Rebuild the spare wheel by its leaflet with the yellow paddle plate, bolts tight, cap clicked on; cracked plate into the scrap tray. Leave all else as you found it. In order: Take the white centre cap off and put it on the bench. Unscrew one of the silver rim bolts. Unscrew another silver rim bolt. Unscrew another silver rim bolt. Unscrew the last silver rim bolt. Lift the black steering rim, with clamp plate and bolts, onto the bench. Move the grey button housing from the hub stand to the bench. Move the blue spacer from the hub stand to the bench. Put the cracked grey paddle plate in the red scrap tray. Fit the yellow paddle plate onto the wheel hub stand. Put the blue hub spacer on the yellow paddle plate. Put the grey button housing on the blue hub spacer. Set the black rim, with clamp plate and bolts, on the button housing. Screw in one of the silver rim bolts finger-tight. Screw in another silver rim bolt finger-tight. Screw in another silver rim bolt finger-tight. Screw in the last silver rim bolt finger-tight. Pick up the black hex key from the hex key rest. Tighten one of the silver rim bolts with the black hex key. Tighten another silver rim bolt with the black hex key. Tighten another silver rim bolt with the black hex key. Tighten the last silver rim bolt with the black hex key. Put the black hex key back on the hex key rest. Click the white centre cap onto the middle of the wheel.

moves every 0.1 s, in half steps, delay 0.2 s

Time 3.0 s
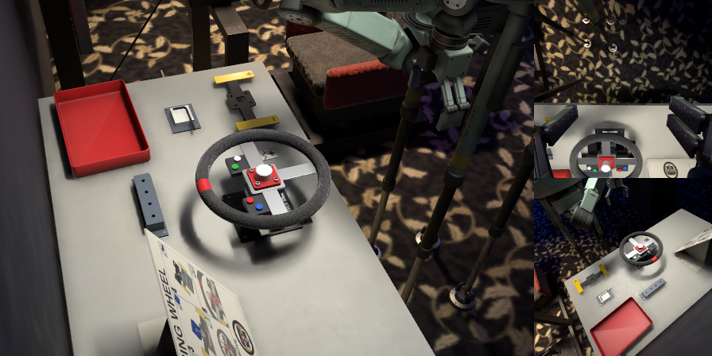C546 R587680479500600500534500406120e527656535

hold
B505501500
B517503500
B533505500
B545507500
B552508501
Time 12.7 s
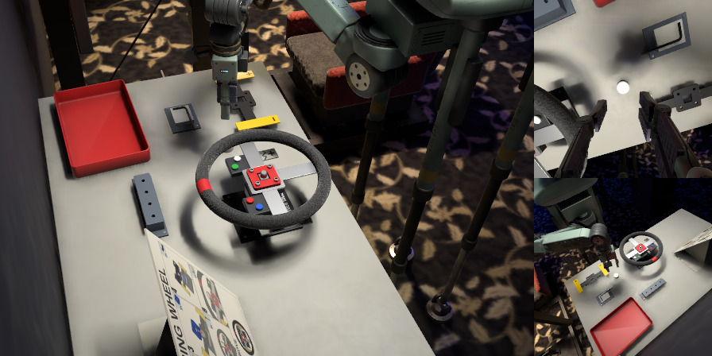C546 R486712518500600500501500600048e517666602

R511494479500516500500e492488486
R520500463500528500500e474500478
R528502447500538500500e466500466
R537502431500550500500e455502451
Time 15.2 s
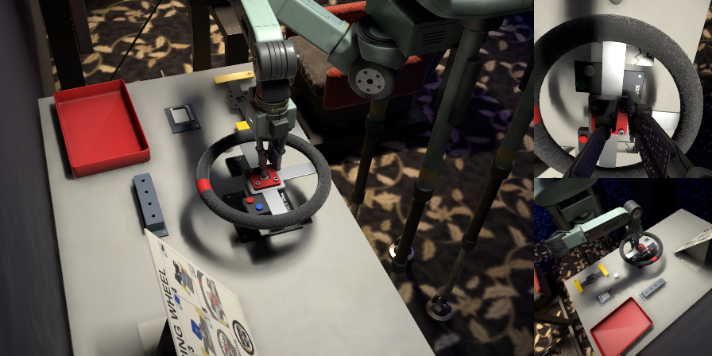C546 R511715475500600500591500542013e496660564

hold
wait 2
R500500500500500500487
hold
hold
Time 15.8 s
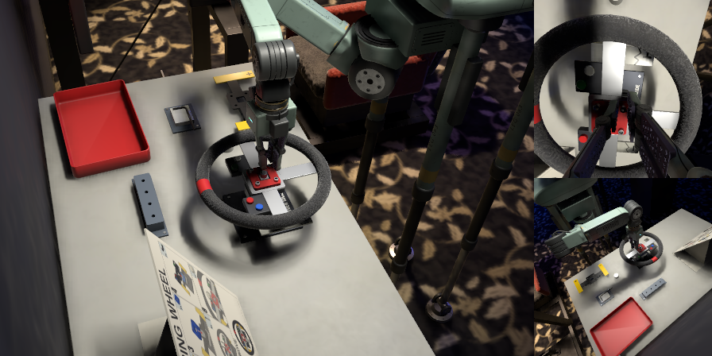C546 R511715475500600500591500542013e496660564

hold
hold
hold
R500498500500494500500
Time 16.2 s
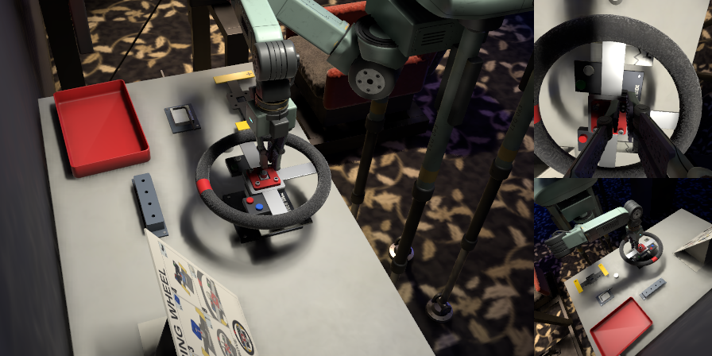C546 R511715475500600500591500542009e496660564

R497498500500462500500
R496498498500426500500
R496498496500410500500e471550486
R497500494500414500500
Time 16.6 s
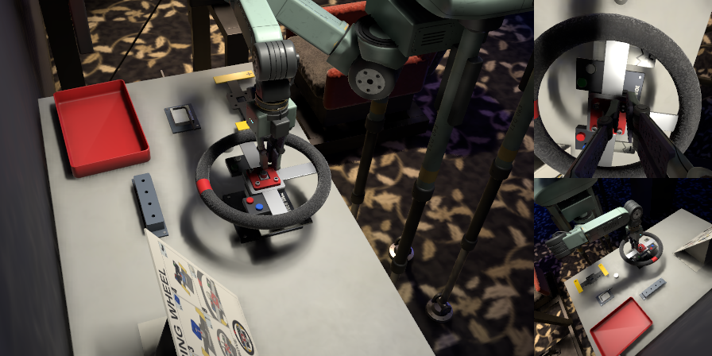C546 R510715475500600500581500559008e494664563

R499500496500448500500
hold
R500500500497498500500
hold
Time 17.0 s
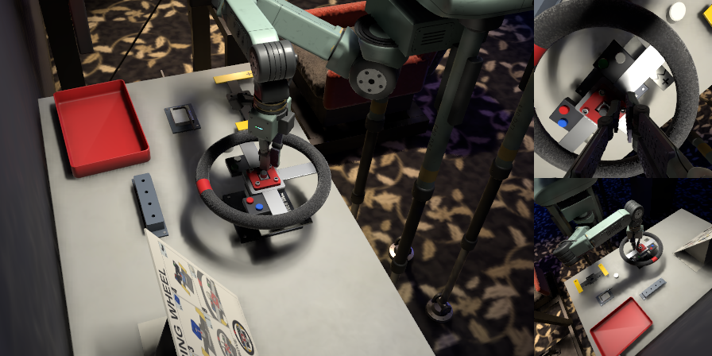C546 R510715474500600501543499590008e490670561

hold
R501500499500500500510
R501500499500500500505
hold
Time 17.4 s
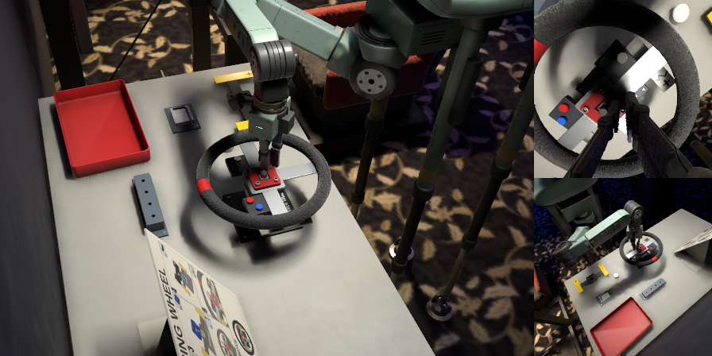C546 R510715474500600500542500591008e490671561

hold
R499500501
R500500511
R505500517
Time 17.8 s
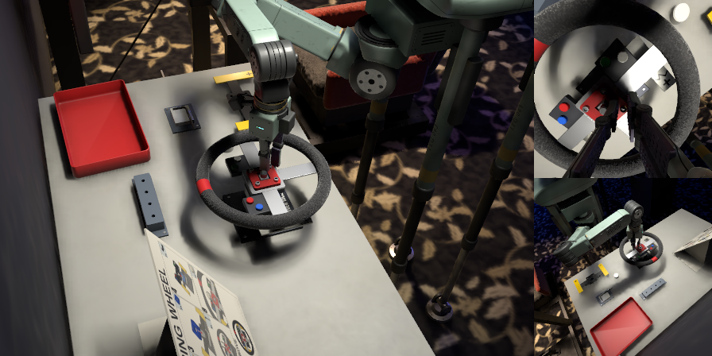C546 R510715474500600500542500591013e490671561

R521500505
R536502492
R529502484
R506502483
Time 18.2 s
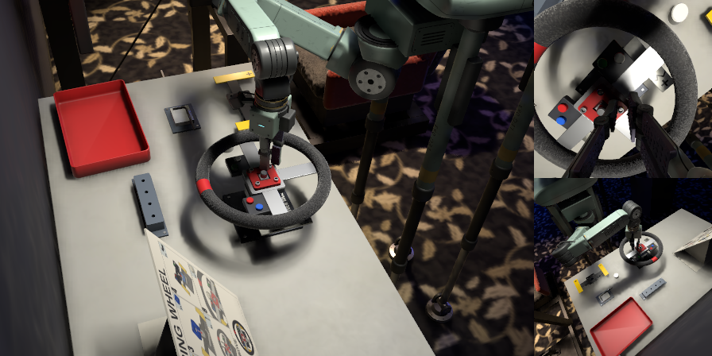C546 R512715474499600498543502590015e491670561

R479502498
R464500514
R475500523e500516524
R500500521
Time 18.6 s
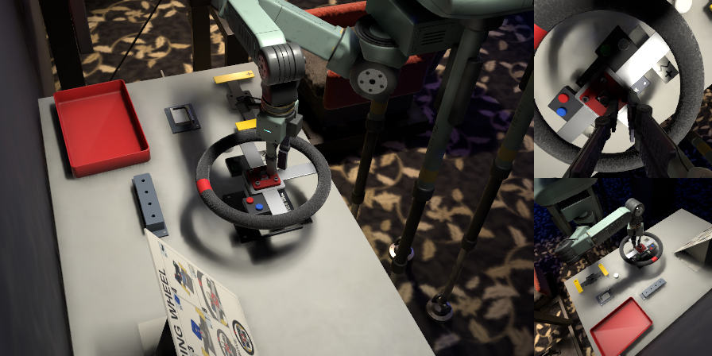C546 R511715473500600500542500591013e491670561

R525500504
R540502490
R529502484
R505502485
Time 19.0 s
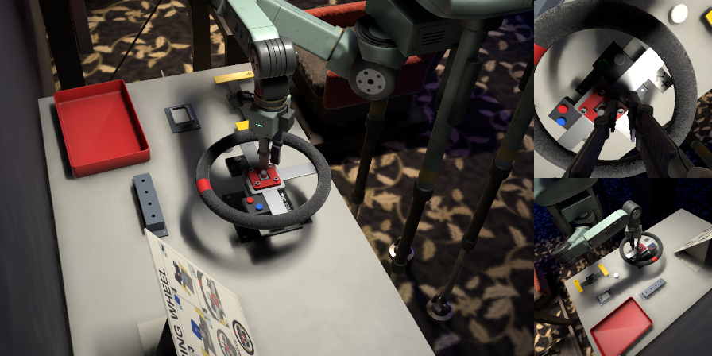C546 R512715474499600498543502590015e491670561

R479502498
R465500513
R476500522
R500500521
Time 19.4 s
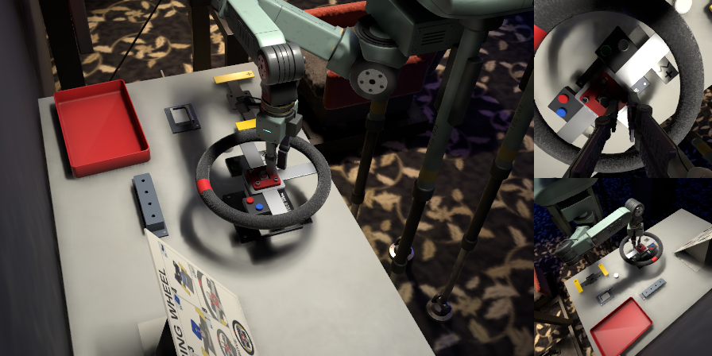C546 R511715473500600500542500591013e490670560

R527500505
R540500490
R532502484
R508502485
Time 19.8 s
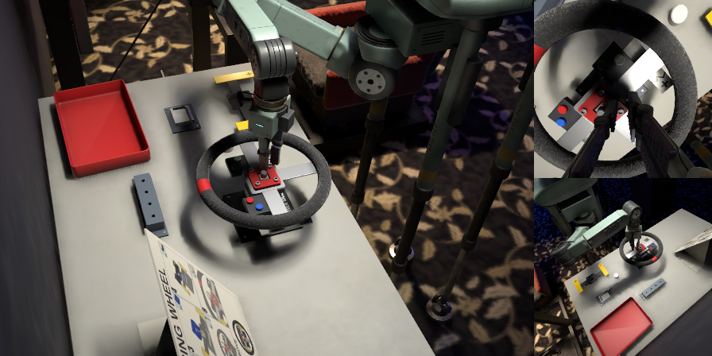C546 R511715474499600498543502590015e491669561

R479502498
R464500511e498516515
R475500523e500516524
R500504521
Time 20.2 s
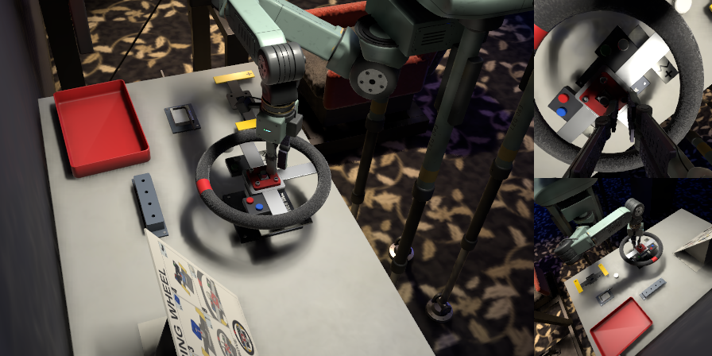C546 R512715473500600500542500591013e490670560

R525500507
R539500492
R530502483
R506502486
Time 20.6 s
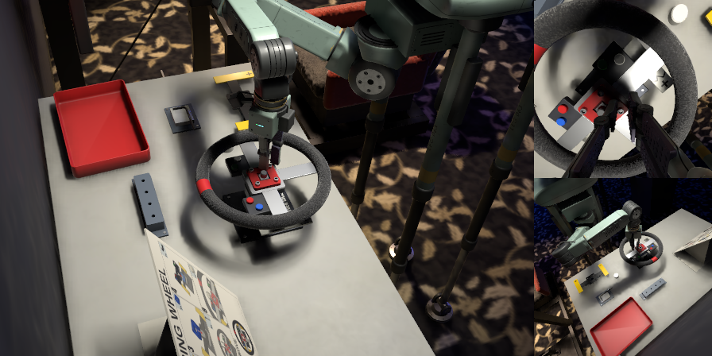C546 R512715474499600498543502590015e491670561

R479500498
R464500511
R476500522
R499500523
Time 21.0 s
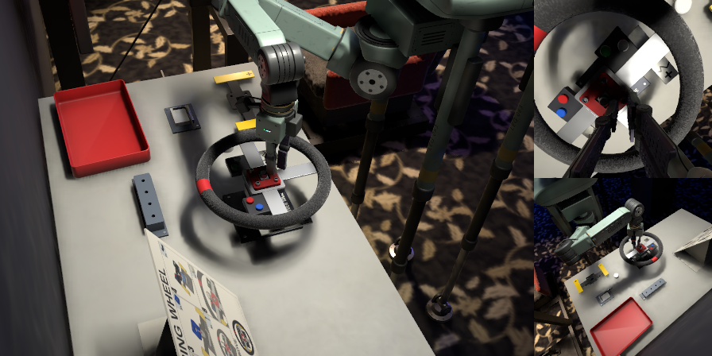C546 R511715473500600500542500591013e491670560

R524500505
R540500493
R532502484
R508502485e493502474
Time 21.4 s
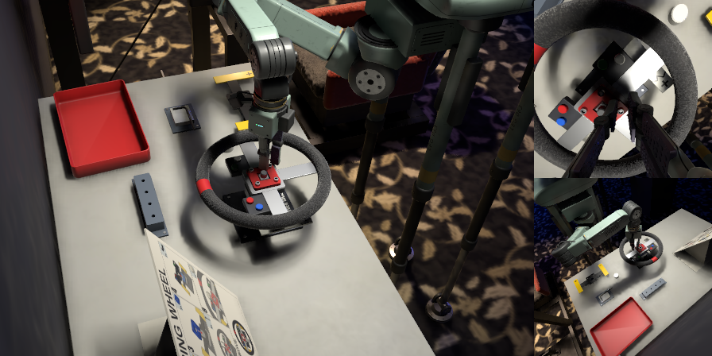C546 R512715474500600498543502590015e491669561

R479502498
R464502511
R478500520
R500500521
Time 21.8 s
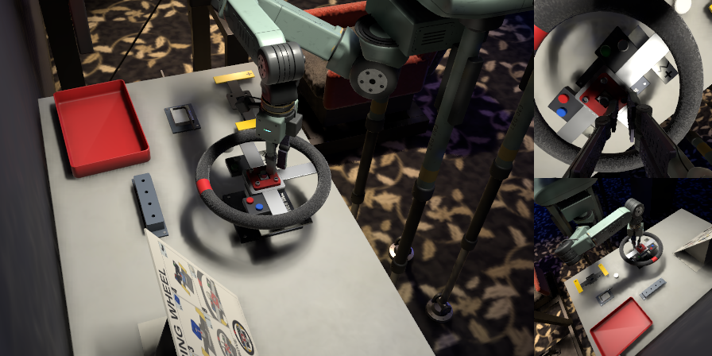C546 R511715473500600500542500591013e490671560

R525500507
R540500493
R532500484
R506500483
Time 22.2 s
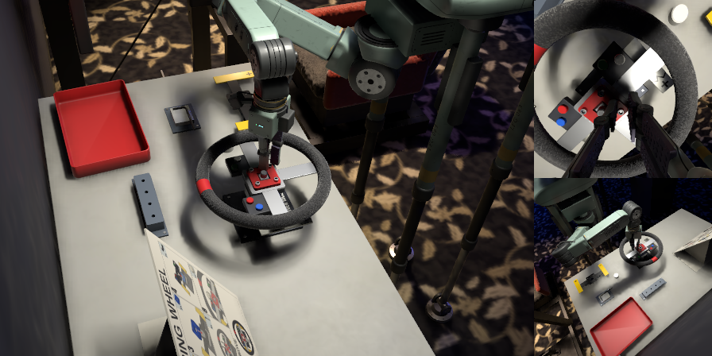C546 R512715474499600498543502590015e491670561

R479500498
R464500514
R475500523
R502500520
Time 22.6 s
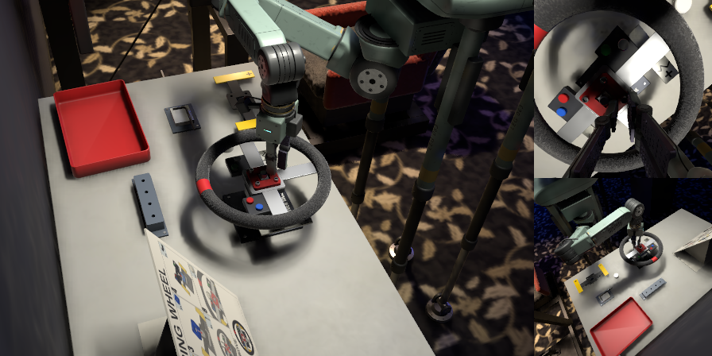C546 R511715473500600500543500591013e491670561

R527500505
R541500492e498492477
R532500484e496494469
R508500485e495498474
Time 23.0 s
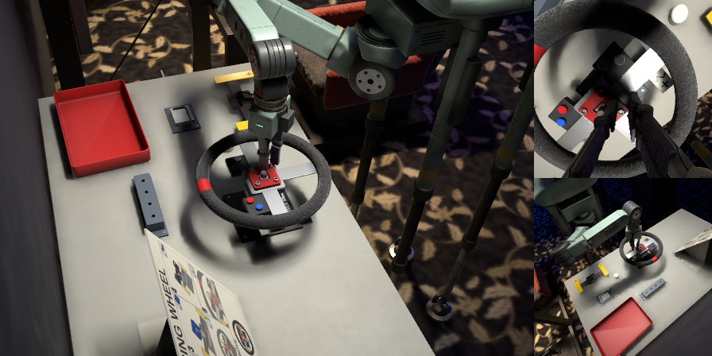C546 R511715474499600498543502590015e491669561

R479500498e497506497
R465500513
R476500522
R500500521
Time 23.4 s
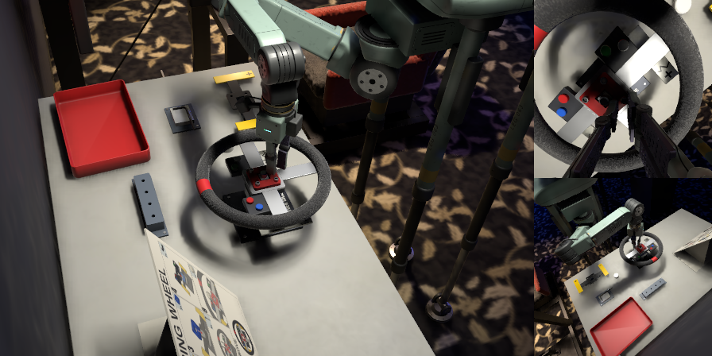C546 R511715473500600500542500591013e490670560

R527500505
R541500492
R532500484
R508500485
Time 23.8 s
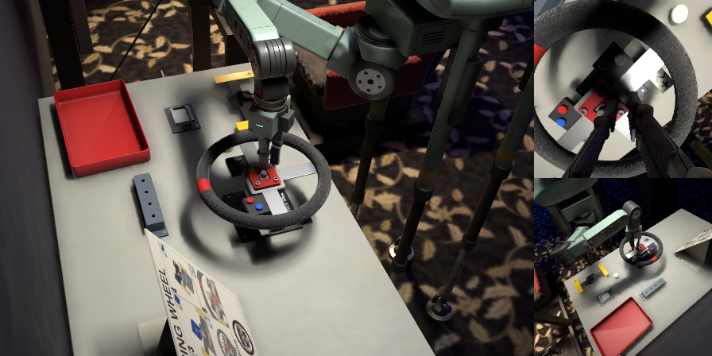C546 R512715474499600498543502590015e491669561

R478500496
R464502511
R476500522
R499500523
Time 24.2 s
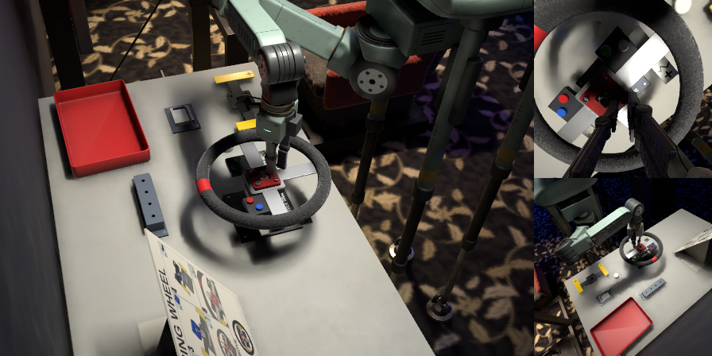C546 R511715473500600500542500591013e491670561

R525500507e500500497
R541500492
R532500484
R509500483
